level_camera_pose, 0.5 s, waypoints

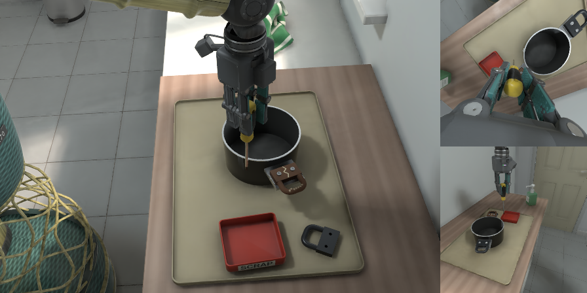R 17 585 616, 1 100 -1, 68 0 73, 27. Camera 836, -4 73 68, 100 5 0
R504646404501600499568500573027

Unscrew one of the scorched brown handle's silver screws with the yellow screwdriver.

R514641405501600499598499481017
